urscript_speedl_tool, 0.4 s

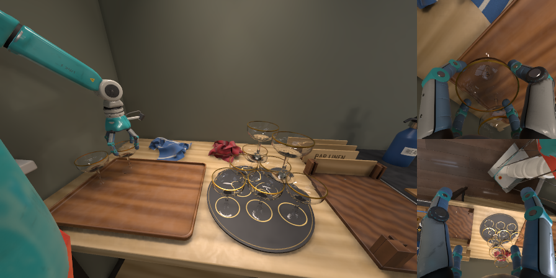R 282 -58 -20, 0 100 0, -74 0 67, 126, tips 0 -73 123, 72 0 123, 0 72 123, -72 0 123. L -338 263 494, 0 100 1, 100 0 -8, 85, tips 0 51 124, 48 0 124, 0 -48 124, -48 0 123. Head 42 25. Camera 380, 0 42 91, 100 0 0

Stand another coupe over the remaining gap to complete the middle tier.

speedl(in_tool([0.000, 0.000, 0.000, 0.00, 0.00, 0.00]), a=5) # right
rq_move(0) # right
set_thumb([0.000, 0.000, 0.000]) # right
set_index([0.000, 0.000, 0.000]) # right
set_middle([0.000, 0.000, 0.000]) # right
set_ring([0.000, 0.000, 0.000]) # right
speedl(in_tool([0.009, 0.029, -0.079, 0.00, 0.00, 0.00]), a=5) # left
rq_move(113) # left
set_thumb([0.000, 0.000, 0.000]) # left
set_index([0.000, 0.000, 0.000]) # left
set_middle([0.000, 0.000, 0.000]) # left
set_ring([0.000, 0.000, 0.000]) # left
set_head([0.00, 0.00])
